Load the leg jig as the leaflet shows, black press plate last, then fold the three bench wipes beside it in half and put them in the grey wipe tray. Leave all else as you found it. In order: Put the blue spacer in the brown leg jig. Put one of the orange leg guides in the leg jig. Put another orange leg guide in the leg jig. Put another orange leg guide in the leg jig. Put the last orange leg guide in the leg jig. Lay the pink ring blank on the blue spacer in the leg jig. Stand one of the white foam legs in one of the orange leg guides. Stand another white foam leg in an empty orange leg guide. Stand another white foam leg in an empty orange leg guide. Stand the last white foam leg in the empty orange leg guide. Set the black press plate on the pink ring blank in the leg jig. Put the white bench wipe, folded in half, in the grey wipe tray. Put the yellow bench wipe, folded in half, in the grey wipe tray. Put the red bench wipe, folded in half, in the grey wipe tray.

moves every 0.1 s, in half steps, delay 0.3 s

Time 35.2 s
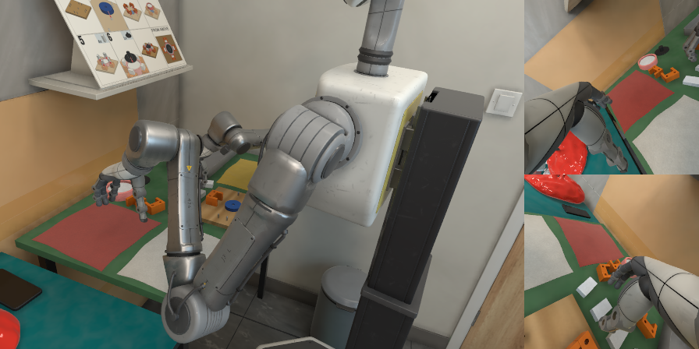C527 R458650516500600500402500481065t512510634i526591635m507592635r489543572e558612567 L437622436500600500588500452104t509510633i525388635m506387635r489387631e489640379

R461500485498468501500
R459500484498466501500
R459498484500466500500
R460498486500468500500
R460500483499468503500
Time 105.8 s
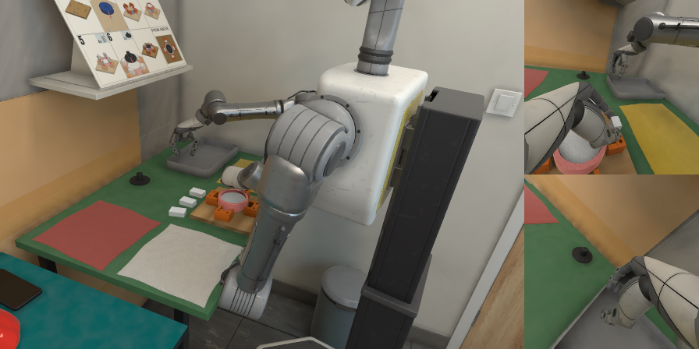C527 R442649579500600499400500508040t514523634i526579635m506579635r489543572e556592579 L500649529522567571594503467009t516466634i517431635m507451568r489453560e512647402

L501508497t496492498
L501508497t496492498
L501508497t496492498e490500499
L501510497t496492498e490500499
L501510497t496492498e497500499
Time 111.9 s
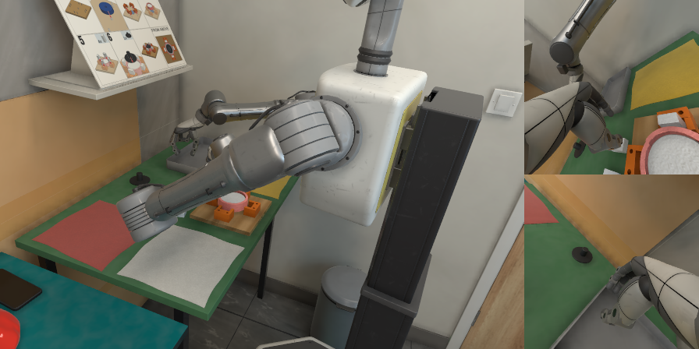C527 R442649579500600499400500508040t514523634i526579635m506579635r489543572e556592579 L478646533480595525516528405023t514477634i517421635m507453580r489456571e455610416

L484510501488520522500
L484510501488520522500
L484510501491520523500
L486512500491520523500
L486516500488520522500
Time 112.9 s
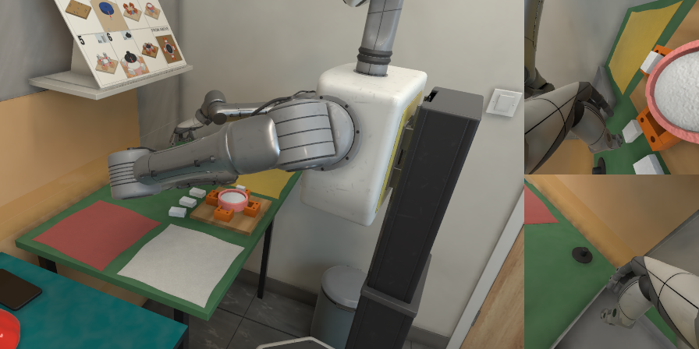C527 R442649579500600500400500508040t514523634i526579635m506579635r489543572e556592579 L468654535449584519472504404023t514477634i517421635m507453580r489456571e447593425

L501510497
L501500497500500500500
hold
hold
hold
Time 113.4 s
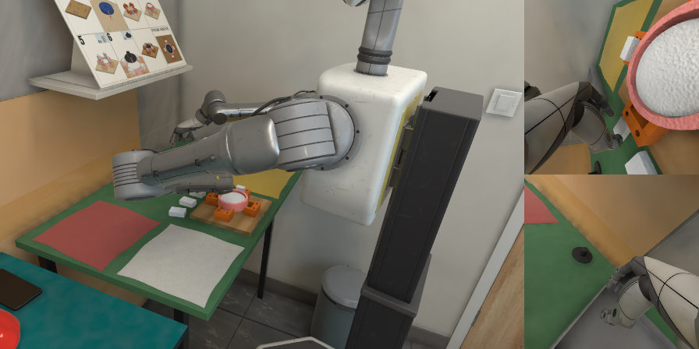C527 R442649579500600499400500508040t514523634i526579635m506579635r489543572e556592579 L467661535446582519467500406023t514477634i517421635m507453580r489456571e449595426

L501500497
L501504497
L502508499
L500508500
L501506497
L501506497
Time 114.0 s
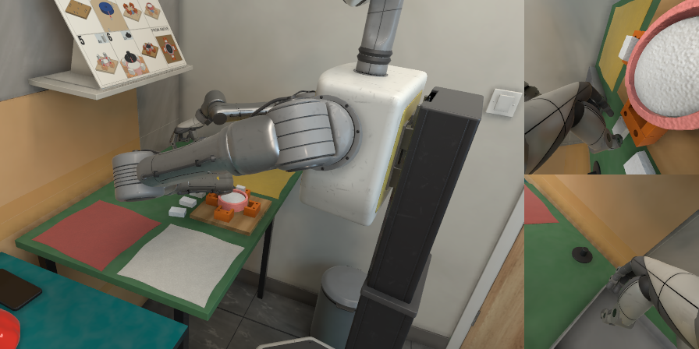C527 R442649579500600499400500508040t514523634i526579635m506579635r489543572e556592579 L467662535446582519467500406023t514477634i517421635m507453580r489456571e449596426

L501508497
L501508497
L501508497
L502508499
L502508499
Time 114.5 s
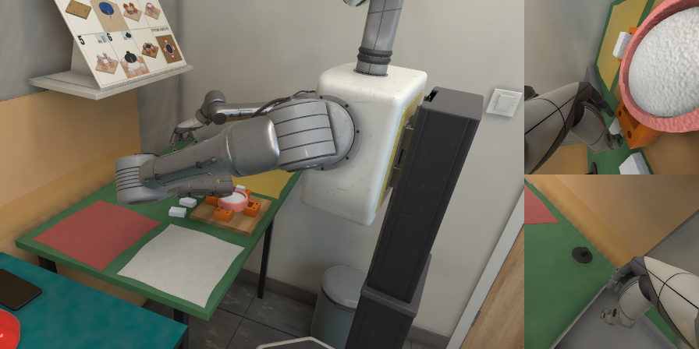C527 R442649579500600499400500508040t514523634i526579635m506579635r489543572e556592579 L467664536446582519467500406023t514477634i517421635m507453580r489456571e450597426

L501506497
L501504497
hold
hold
hold
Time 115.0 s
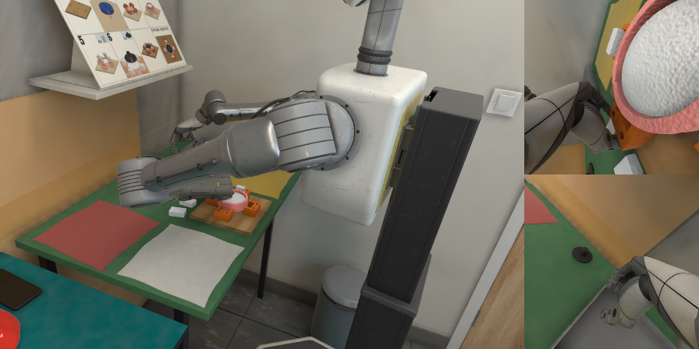C527 R442649579500600499400500508040t514523634i526579635m506579635r489543572e556592579 L466667536446582519467500406023t514477634i517421635m507453580r489456571e451599426

Lt501497500i500503500
Lt501495500i500504500
Li500504500
Lt501496500i500504500
Lt500497500i499504500
Lt500497500i499504500
Lt500501500i500501500
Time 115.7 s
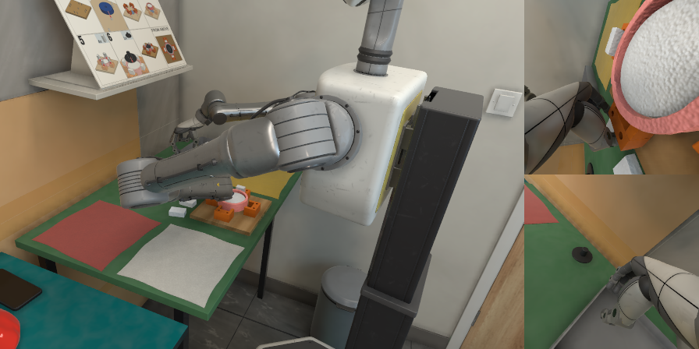C527 R442649579500600499400500508040t514523634i526579635m506579635r489543572e556592579 L466667536446582519467500406017t515472634i517425635m507453580r489456571e451600426

Lt500496499i501504499m499500499r500500499
Lt500492498i501508498m500500497r500500497
Lt501488497i502510497m500500496
Lt500490498i501510498r500500497
Lt500489498i501510498m500500497r500500497
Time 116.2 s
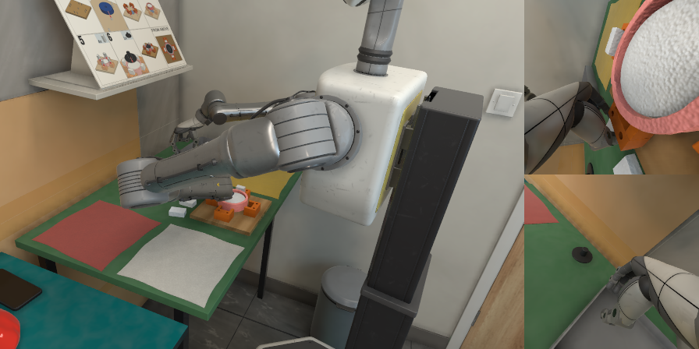C527 R442649579500600499400500508040t514523634i526579635m506579635r489543572e556592579 L466667536446582519467500406014t515471634i517428635m507453580r489456571e451600426

Lt500490498m500500497r500500497
Lt500490497i501510497m500500497r500500497
Lt500490497i501510497m500500497r500499497
Lt500490497m500500497r500499497
Lt500490498m500500497r500499497
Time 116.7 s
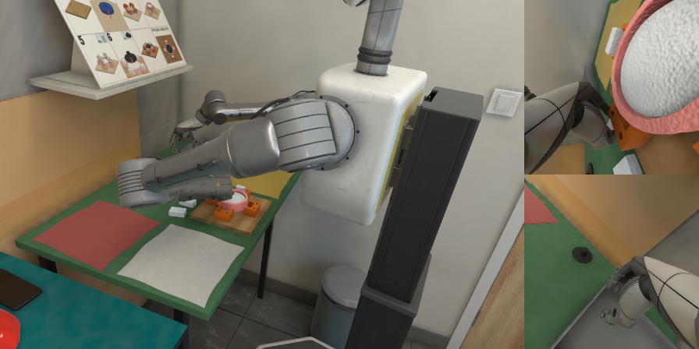C527 R442649579500600499400500508040t514523634i526579635m506579635r489543572e556592579 L466667536446582519467500406010t516468634i517430635m507453574r489456565e451600426

L501488497t500490498m500500497
L501468497t500491498m500499498r500499498
L502448496499500498500t500491498m500499498e480460506
L502430496498500494500t500491498i502510498m500498499r500499499e473446506
L501432494496500486500t500491498e471440502
L505448492492500477500t499491497e472440501
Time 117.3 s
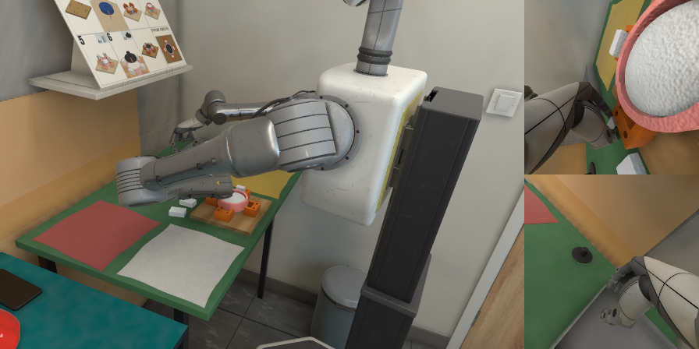C527 R442649579500600499400500508040t514523634i526579635m506579635r489543572e556592579 L466664536446582519467500406008t516466634i516431635m507453569r489455561e450598426

L505464490489500469500t500490497
L505472490488500467500t500490497
L504476488488500467500t500491497
L504478488488500467500t500491497
L504480488490500466500t500491497
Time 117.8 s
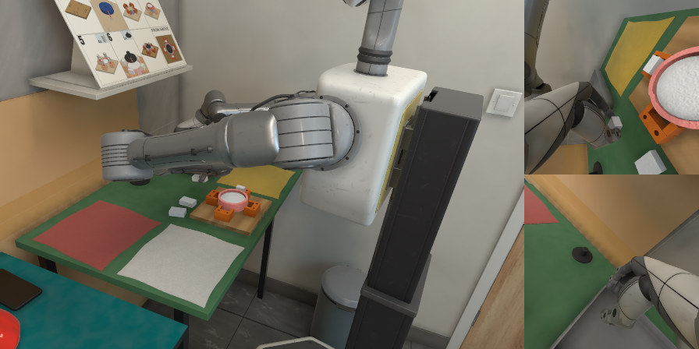C527 R442649579500600499400500508040t514523634i526579635m506579635r489543572e556592579 L468650534460591514467500406009t516466634i517432635m507451568r489454560e443583426

L505480490490500466500t500491498
L505482490488500467500t500491498
L505484490488500467500t500491498
L504486488488500467500t500491497e499448520
L502488489489500469500t500491497e501460516
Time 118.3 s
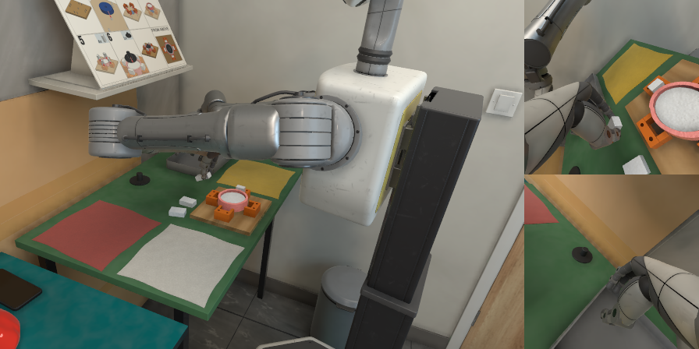C527 R442649579500600499400500508040t514523634i526579635m506579635r489543572e556592579 L470645531490599504467501406008t516466633i517432635m507451568r489454560e438570426

L504490488489500469500t500491497e502488511
L507494488488500467500t500491498e504520502
L507494488490500466500t500491498e505544497
L507496488490500466500t500491498e508552497
L507498488488500467500t500491497
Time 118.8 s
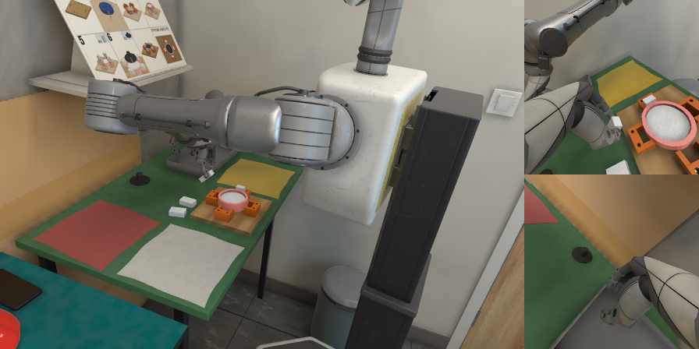C527 R442649579500600499400500508040t514523634i526579635m506579635r489543572e556592579 L472642529519598494467501406008t516466633i517432635m507451568r489454560e438559428

L507500488488502467500t500491497
L507502488488502467500t500491497
L507504488488500467500t499491498
L507504488488500467500t499491498
L506504487489500469500t499491498
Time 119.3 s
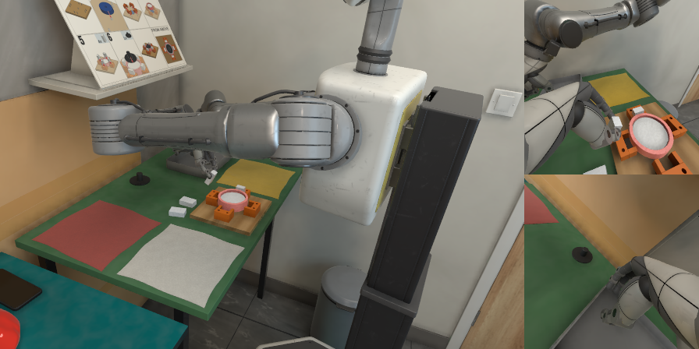C527 R442649579500600499400500508040t514523634i526579635m506579635r489543572e556592579 L475641526548586485467502406008t516466633i517432635m507451568r489454560e439571427

L507506488490500471500t500491497
L507506488491500472500t500491497
L506510491494500480500t500491497
L504518495495500489500t499491498
L502516496497502495500t499491498e515510519
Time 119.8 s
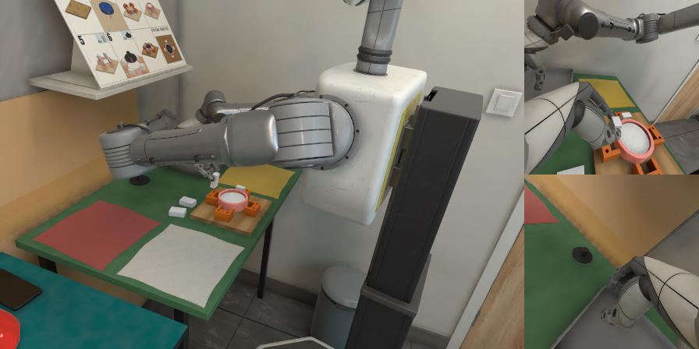C527 R442649579500600500400500508040t514523634i526579635m506579635r489543572e556592579 L477642523571566477467502405008t516466634i517432635m507451568r489454560e444583430

L502508496t499491498e508502516
Lt500490497
Lt500490497
Lt500490497
Lt500491498
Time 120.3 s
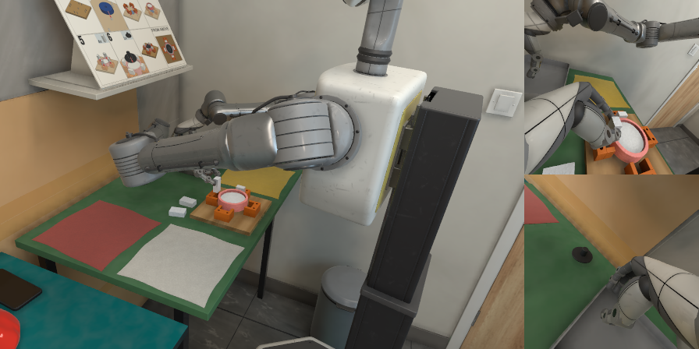C527 R442649579500600499400500508040t514523634i526579635m506579635r489543572e556592579 L478645522578557474467502406009t516466634i517432635m507451568r489454560e448588432

Lt500491498i501510497
Lt500491498
Lt500490497
L501500497t499490497
L501504497t499490497
